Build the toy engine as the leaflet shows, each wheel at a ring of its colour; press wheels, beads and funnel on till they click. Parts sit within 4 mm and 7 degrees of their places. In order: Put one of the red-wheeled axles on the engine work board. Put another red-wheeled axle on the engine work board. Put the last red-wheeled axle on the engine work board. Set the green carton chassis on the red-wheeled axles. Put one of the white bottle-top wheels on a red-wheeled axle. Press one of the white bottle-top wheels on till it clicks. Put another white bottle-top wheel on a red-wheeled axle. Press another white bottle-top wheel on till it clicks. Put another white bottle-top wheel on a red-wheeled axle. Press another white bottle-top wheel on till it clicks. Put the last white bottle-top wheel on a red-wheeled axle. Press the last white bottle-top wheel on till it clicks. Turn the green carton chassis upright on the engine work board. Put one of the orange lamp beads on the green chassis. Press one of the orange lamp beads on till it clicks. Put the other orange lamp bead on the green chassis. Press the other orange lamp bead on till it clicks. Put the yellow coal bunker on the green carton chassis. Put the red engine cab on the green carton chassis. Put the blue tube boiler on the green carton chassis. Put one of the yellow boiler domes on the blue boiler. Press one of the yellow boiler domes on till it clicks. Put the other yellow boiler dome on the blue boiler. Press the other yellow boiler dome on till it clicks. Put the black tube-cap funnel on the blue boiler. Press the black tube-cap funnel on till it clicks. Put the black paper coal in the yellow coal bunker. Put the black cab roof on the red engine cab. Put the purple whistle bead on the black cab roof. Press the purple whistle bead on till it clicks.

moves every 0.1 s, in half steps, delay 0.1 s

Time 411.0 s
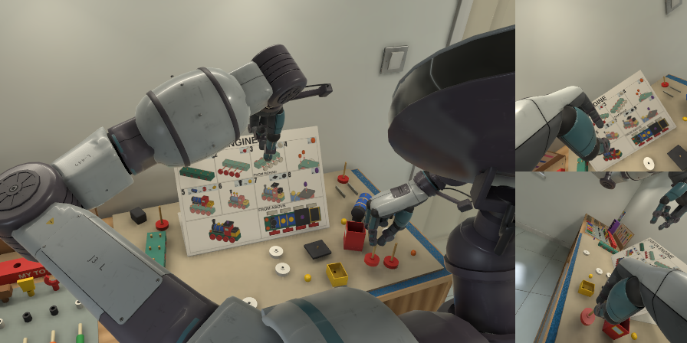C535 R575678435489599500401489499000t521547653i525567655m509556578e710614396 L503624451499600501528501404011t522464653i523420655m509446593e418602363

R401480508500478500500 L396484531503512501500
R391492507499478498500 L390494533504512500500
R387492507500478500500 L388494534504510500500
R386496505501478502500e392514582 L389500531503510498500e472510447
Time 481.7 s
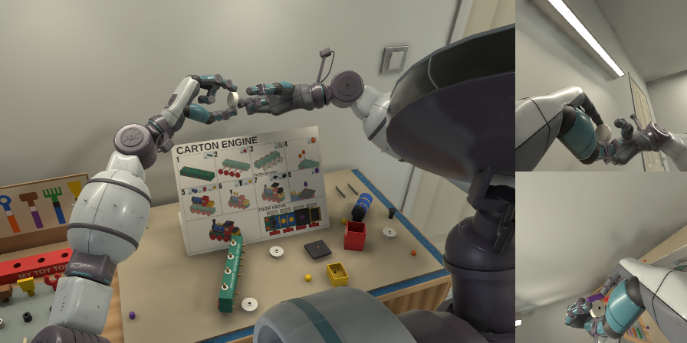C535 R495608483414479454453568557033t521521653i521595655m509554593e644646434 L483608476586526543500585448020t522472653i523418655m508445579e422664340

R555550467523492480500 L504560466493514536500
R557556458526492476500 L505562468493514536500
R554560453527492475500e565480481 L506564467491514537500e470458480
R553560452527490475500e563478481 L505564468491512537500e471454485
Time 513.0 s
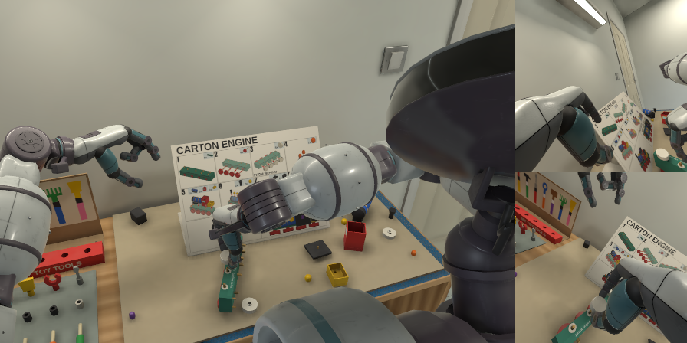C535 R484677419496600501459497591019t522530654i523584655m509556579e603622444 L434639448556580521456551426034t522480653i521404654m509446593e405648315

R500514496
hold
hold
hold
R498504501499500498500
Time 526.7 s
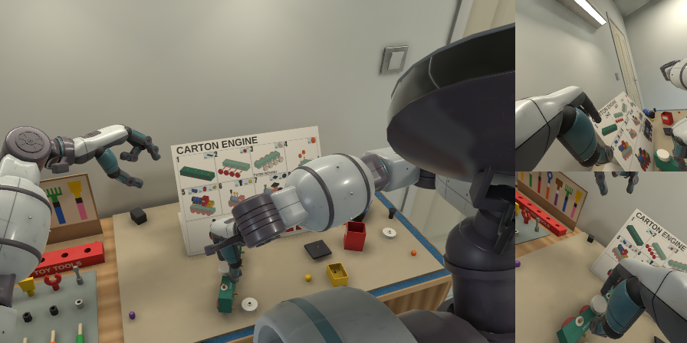C535 R484685418499600500458499591035t521520653i521596655m509554589e600626443 L434639448556580521456551426034t522480653i521404654m509446593e405648315

hold
R500496500
R500490500
R500476500500504500500
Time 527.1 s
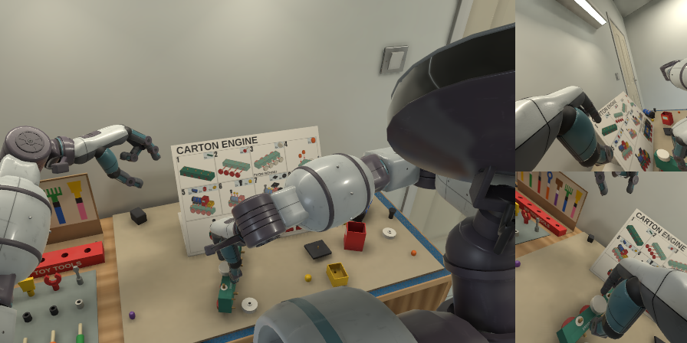C535 R484684418499600500458499591035t521520653i522596655m508554592e600625443 L434639448556580521456551426034t522480653i521404654m509446593e405648315

R500458500500510500500
R502446499500514500500e483472503
R504442495499520498500e479468503
R513454490501526497500e472468500
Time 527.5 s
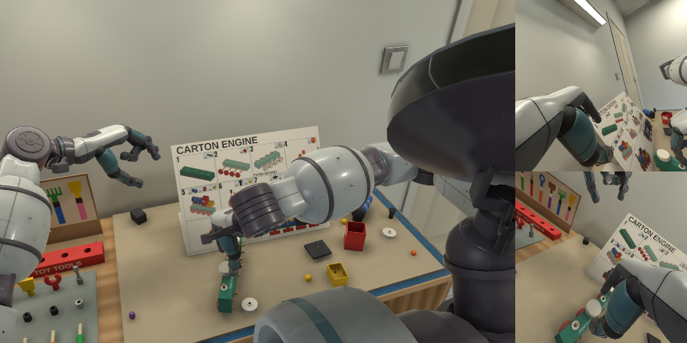C535 R484677418499600500464499593035t521520653i522596655m508554592e598622443 L434639448556580521456551426034t522480653i521404654m509446593e405648315

R521474484502532499500e472462500
R530508476502536499500e472456500
R540540468501536497500e469446499
R545566465499536498500e466444496
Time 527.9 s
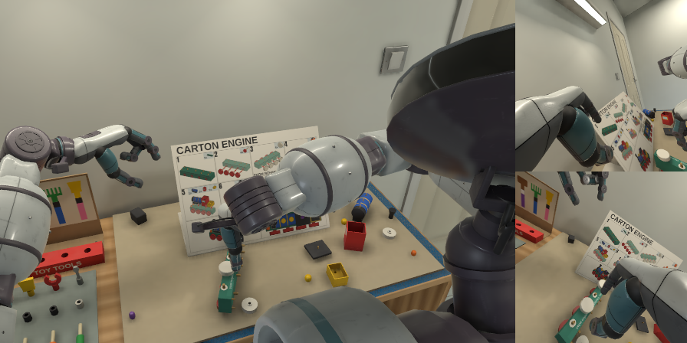C535 R489672413498600501488499599035t521520653i522596655m508554592e591611443 L434639448556580521456551426034t522480653i521404654m509446593e405648315

R549578465499534498500e467466494
R546576467500530496500e467480494
R538568474501524497500e471498493
R528554480499518498500e480520493
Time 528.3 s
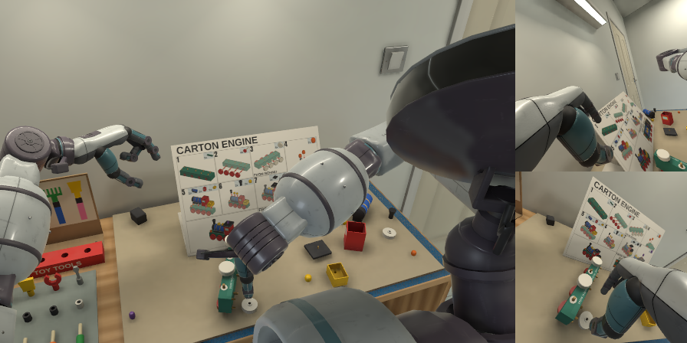C535 R498688406499600501511499599035t521520653i522596655m508554592e585607442 L434639448556580521456551426034t522480653i521404654m509446593e405648315

R517540486499512498500
R508524493499506498500
hold
R502504499
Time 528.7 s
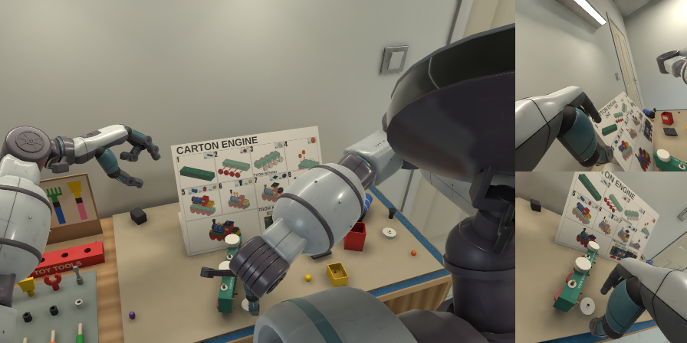C535 R502695404500600501519500598035t521520653i522596655m508554592e584611442 L434639448556580521456551426034t522480653i521404654m509446593e405648315

hold
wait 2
R495506498500502500500
R490512499
R484518500500502500500
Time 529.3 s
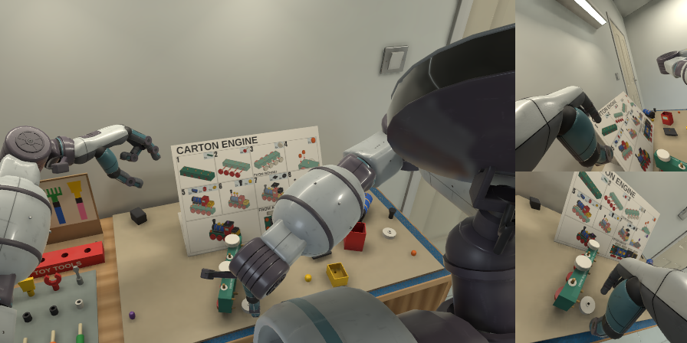C535 R502696404500600500519500598035t521520653i522596655m508554592e583612442 L434639448556580521456551426034t522480653i521404654m509446593e405648315

R479518503500502500500
R480520502
R485518502
R491512500
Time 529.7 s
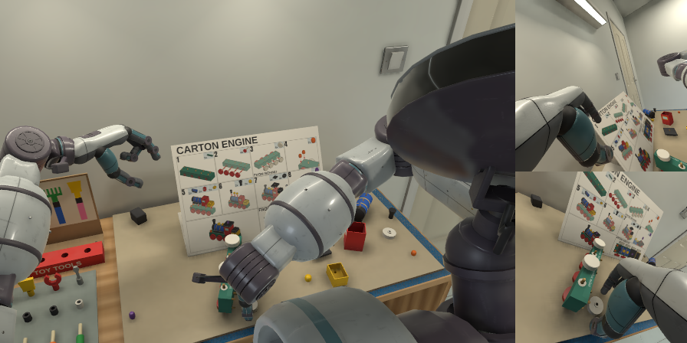C535 R498700404500600500521500598035t521520653i522596655m508554592e580615440 L434639448556580521456551426034t522480653i521404654m509446593e405648315

R496506500
hold
hold
hold
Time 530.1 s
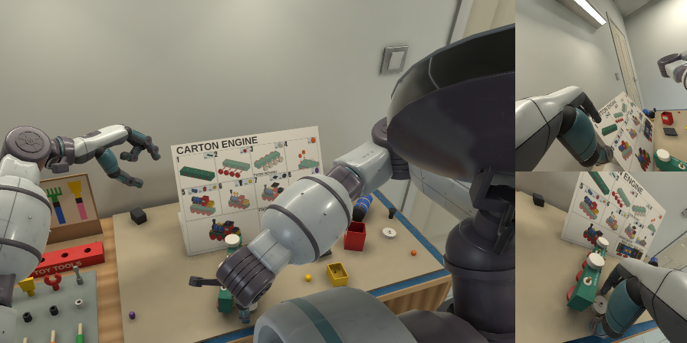C535 R497702404500600500521500598035t521520653i522596655m508554592e579616440 L434639448556580521456551426034t522480653i521404654m509446593e405648315

R501504502
R501506502e497496499
hold
hold
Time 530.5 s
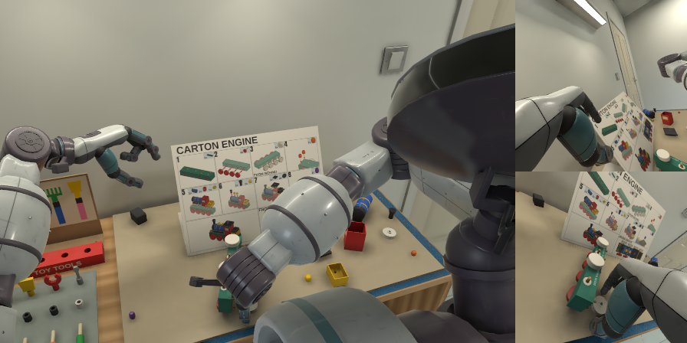C535 R497702404500600501521499598035t521519653i522596655m508554592e579616440 L434639447556580521456551426034t522480653i521404654m509446593e405648315

R500506500t501500500
hold
Ri500501500
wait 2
R501502502t501500500
R501500502
R501500502
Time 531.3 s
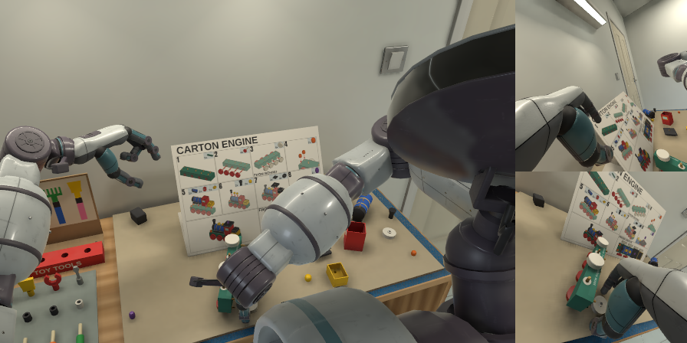C535 R497702404500600500520500598035t522520653i522596655m508554592e579615440 L434639447556580521456551426034t522480653i521404654m509446593e405648315

Ri499501499
hold
Ri499500500
Rt500502500i500499501
Rt499505500i500496501
Ri501495500
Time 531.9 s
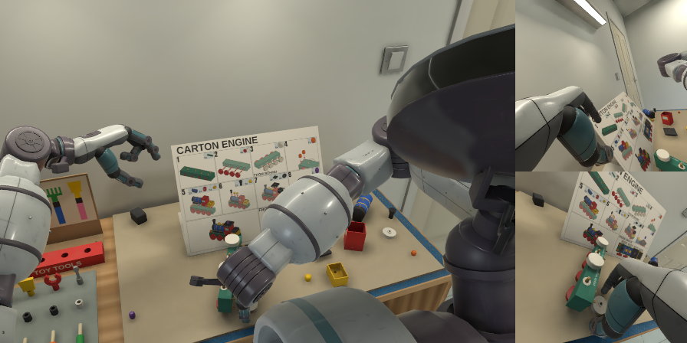C535 R497702404500600500521500598035t522520653i521597655m508554592e579615440 L434639448556580521456551426034t522480653i521404654m509446593e405648315

Rt500504500i501494500
Rt500504500i501494500
Ri500495500
Rt500504500i500494500
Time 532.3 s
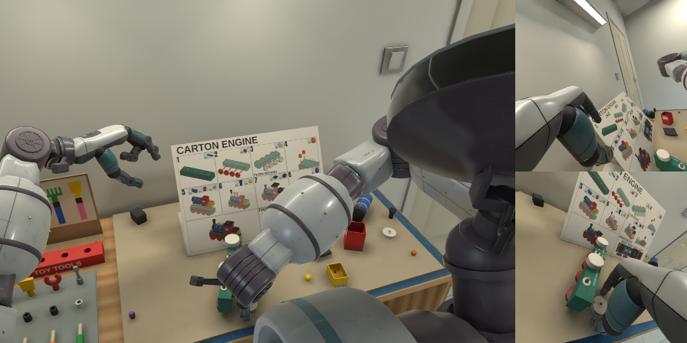C535 R497702404500600500521500598028t521525653i522593655m508554592e579615440 L434639448556580521456551426034t522480653i521404654m509446593e405648315

Rt500504500i500494500
Rt500504500i501494500
Rt500504500i501493500
Rt500504500i501493500
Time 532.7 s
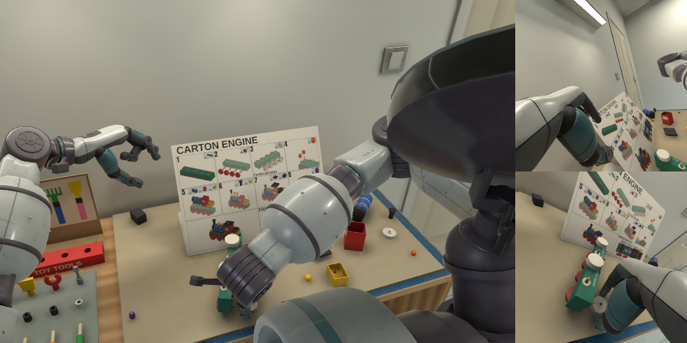C535 R497701404500600500521500598021t521529653i522588655m508554592e579615440 L434639448556580521456551426034t522480653i521404654m509446593e405648315

Rt500500499i500497500
Rt500503499i500494498
Rt500507498i501491497m501500496
R500500500t501508499i501492498 L501500502
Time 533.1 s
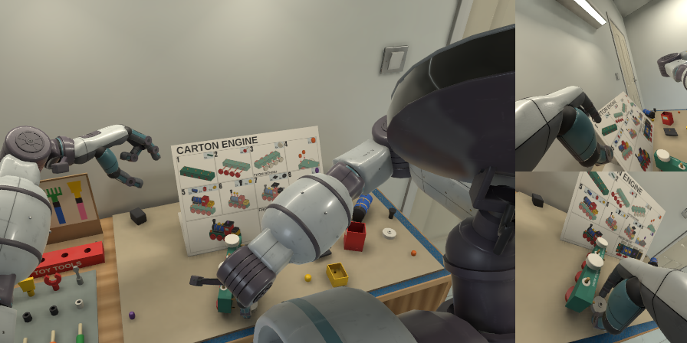C535 R497701404500600501521499598019t521530653i522586655m508554592e579615440 L434639448556580521456551426034t522480653i521404654m509446593e405648315

R500492500m500500496 L512492505502500495500
R501482502498502504500m500500496 L524482509504500486500
R502468503496502509500m500500496 L545470518508500477500
R503456510492502514500m500500496 L560460525510500469500e521534520
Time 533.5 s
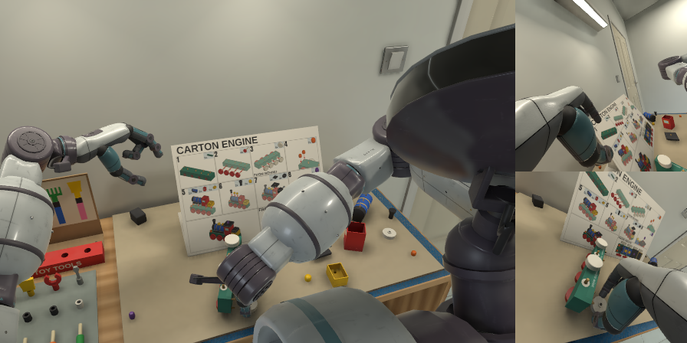C535 R497699404498600499521501598018t521531653i523584655m509554587e582614441 L438636449561576523459555427034t522480653i521404654m509446593e406651317

R504442519489504520500m500500496 L571454528512500464500e525540525
R505434529485504527500 L574452529512500464500e530548529
R507432540483504530500m500500496e605480519 L578452532512500461500e539554536
R505432550482506533500e614486514 L578450532512500461500e545556539
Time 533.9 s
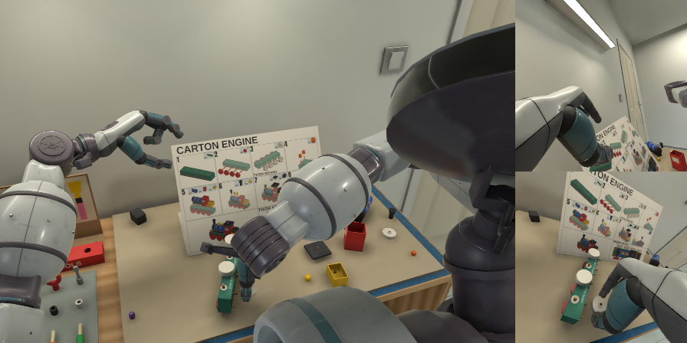C535 R497686408482598491522513597018t521531653i523584655m509554582e599610445 L453625455578556528475569432034t522480653i521404654m509446593e413660323

R504432555480506534500e617494507 L578452532512500461500e551560542
R505436557480506534500m500501498e617504503 L578454532512500461500e557562544
R504436560481506536500e613506496 L578456532513500463500e561560546
R504436560481506536500e608512492 L574460529511500466500
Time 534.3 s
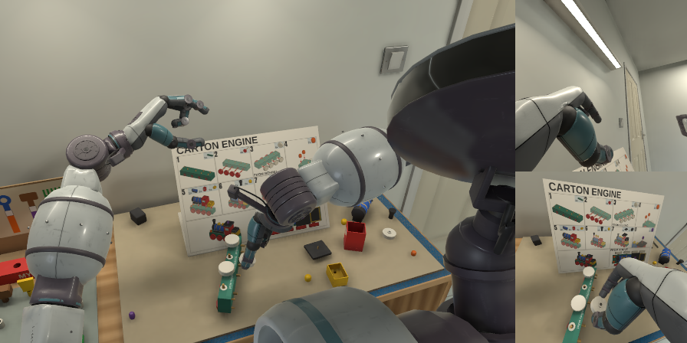C535 R497674418462590481522528593018t521531653i523584655m509555579e617609446 L468616461589534531492578437034t522480653i521404654m509446593e421669330

R503438558481506536500e599514488 L561474523509500474500
R503438558481506536500e588514485 L547484517506500485500
R503438558481506536500e584520482 L527494510502500492500
R501438559481506536500e574520481
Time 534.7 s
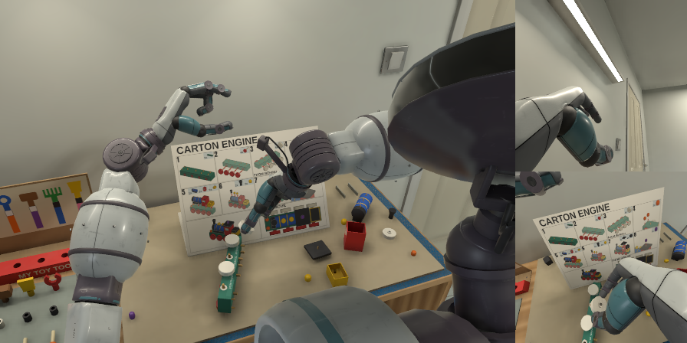C535 R497659430440575472516545588018t521531653i523584655m509555578e637611443 L482609466593516532506581442034t522480653i521404654m509446593e431677337

R500438557481506536500e565518481 L501500502
R502440556481506536500
R503440558481506536500
R501438559481508536500
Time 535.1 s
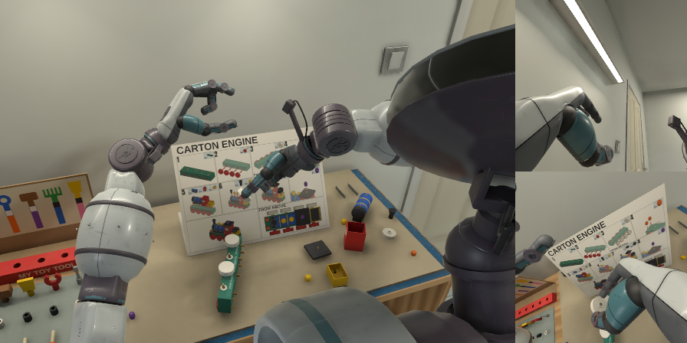C535 R497643444420550466504561579018t521531653i523584655m509555578e653616439 L483608467594514532508581442034t522480653i521404654m509446593e432678338

R500440557481508536500
R499440556481506536500e527518487
R500440557480506534500
R499440556482506533500
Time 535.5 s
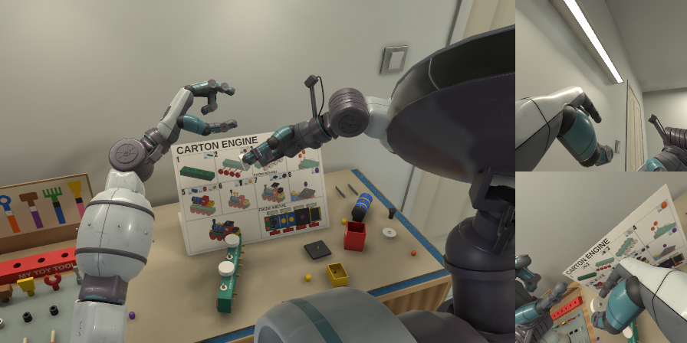C535 R496631454410527465493570571018t521531653i523584655m509555578e658620436 L483608467594514532508581442034t522480653i521404654m509446593e432678338

R498442554483506535500
R497446552483506535500
R499452547485506529500
R498460538486506524500e498516497
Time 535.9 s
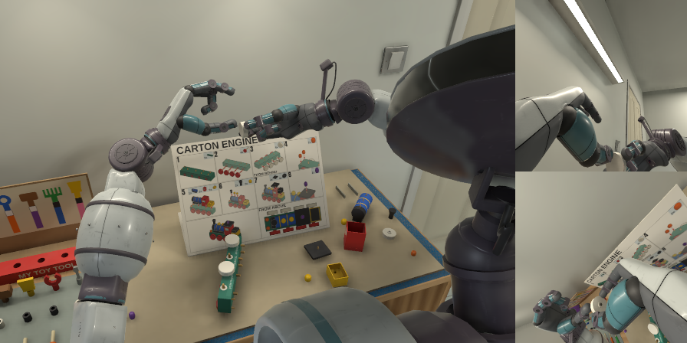C535 R496616467406497467476575562018t521531653i523585655m509555578e660626435 L483608467594514532508581442034t522480653i521404654m509446593e432678338

R498472524489504518500
R498480517494502513500
hold
R499496503
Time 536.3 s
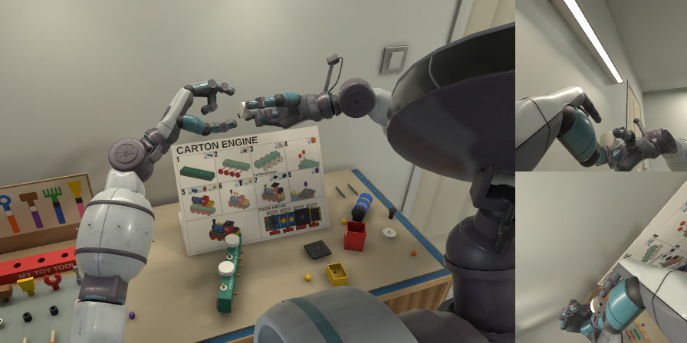C535 R496610472406485469469576558018t521531653i523585655m509555578e659628434 L483608467594514532508581442034t522480653i521404654m509446593e432678338

hold
R500500500 L502500499
hold
hold
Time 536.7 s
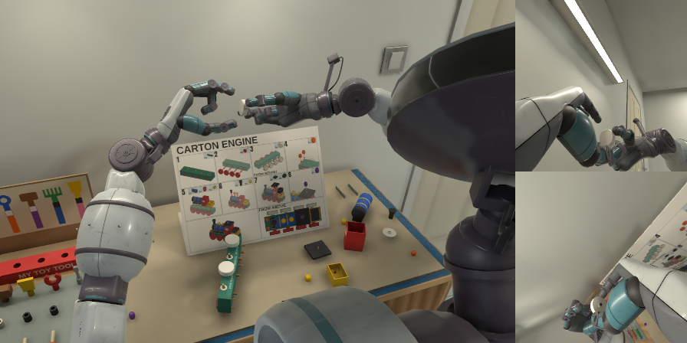C535 R496609472406484470469575558018t521531653i523585655m509555578e659628434 L483608467594514532508581442034t522480653i521404654m509446593e432678338

L503502505500502500500
L509504511500504500500
L515504514500504500500
L522506515500504500500
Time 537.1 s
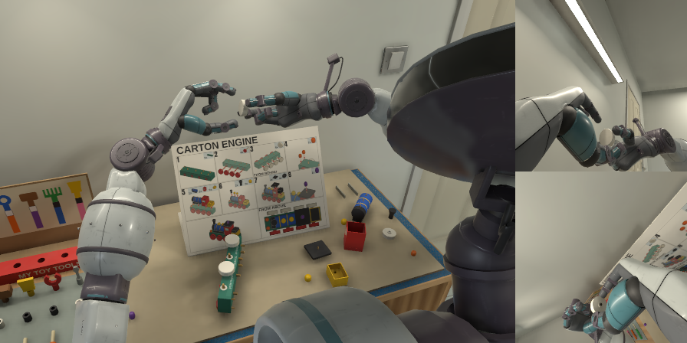C535 R496609472406484470469575558018t521531653i523585655m509555578e659628434 L484609468594514531507581442034t522480653i521404654m509446593e433678340

L525504511
L523504508
L516502505
L510502501
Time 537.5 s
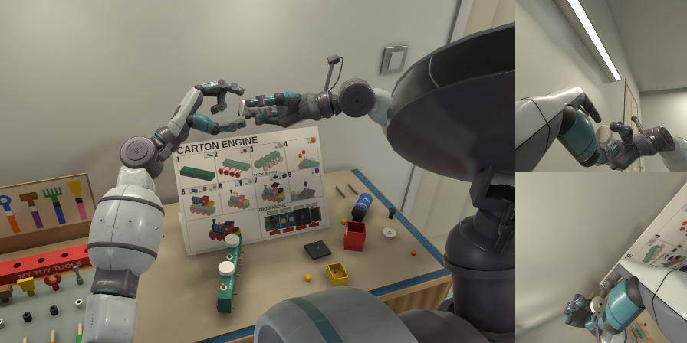C535 R496609472406484470469575558018t521531653i523585655m509555578e659628434 L489610470595514529506581442034t522480653i521404654m509446593e436679343

hold
L501500502
hold
hold
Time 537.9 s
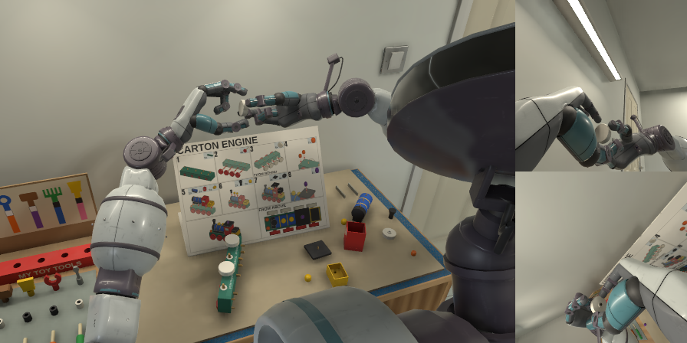C535 R496609472406484470469575558018t521531653i523585655m509555578e659628434 L490610471595514529506581442034t522480653i521404654m509446593e436679343

Lt500498500i500501500
Lt500495500i501504500
Lt500495500
Lt500495500i501504500
Lt499496500i500504501
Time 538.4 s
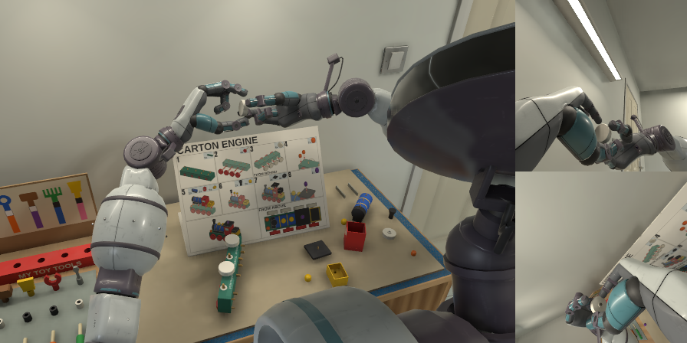C535 R496609472406484470469575558018t521531653i523585655m509555578e659628434 L490610471595514529506581442027t522475653i522408654m509446593e436679343

Lt500496500i500504501
Lt500496500i500505500
Lt500495500i501507500
Lt500501500i501507500
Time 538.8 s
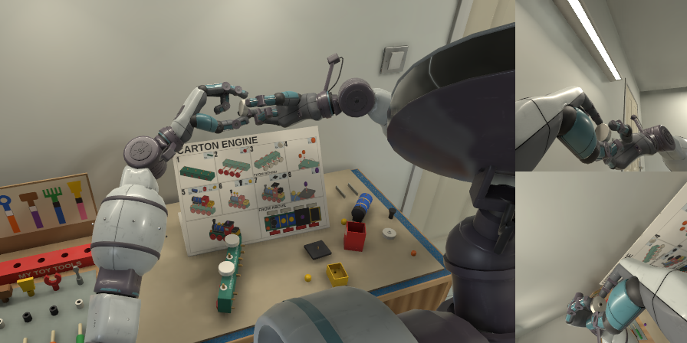C535 R496609472406484470469575558019t522531653i523584655m509555578e659628434 L490610471595514529506581442021t522472654i522414655m509446593e436679343

Li501506500
Lt500497499i500503499
Lt500491499i500504499m500500498
Lt501488498i501506498m500501496
Lt501490498
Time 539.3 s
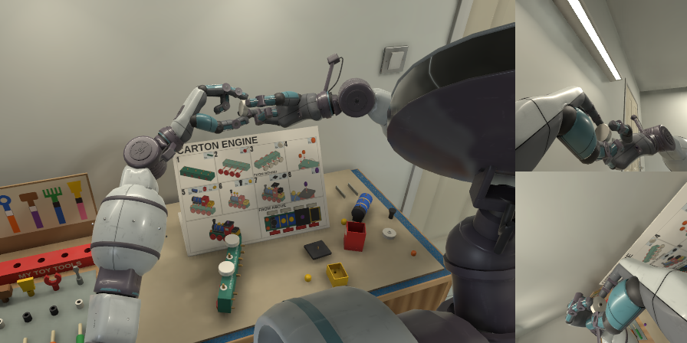C535 R496609472406484470469575558019t522531653i523584655m509555578e659628434 L490610471595514529506581442019t521471653i523417655m509446592e436679343

Li501507498m500500496
Lm500500496
Lm500500496
Rt500506499i500495499 Lm500500496
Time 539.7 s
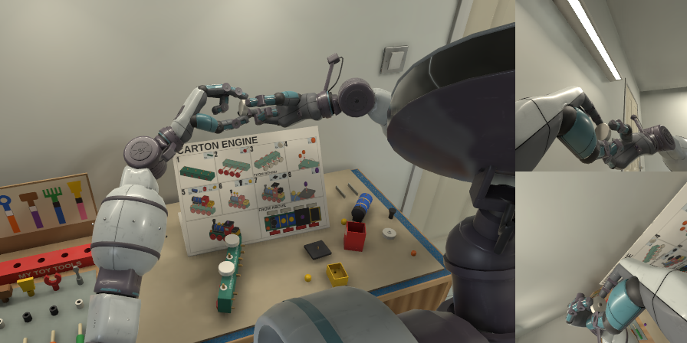C535 R496609472406484470469575558019t522531653i523584655m509555578e659628434 L490610471595514529506581442018t522470653i523417655m509446586e436679343

Rt500502500i500498500
Rt500499500i500501500 Lm500500496
hold
Rt500499500i500501500
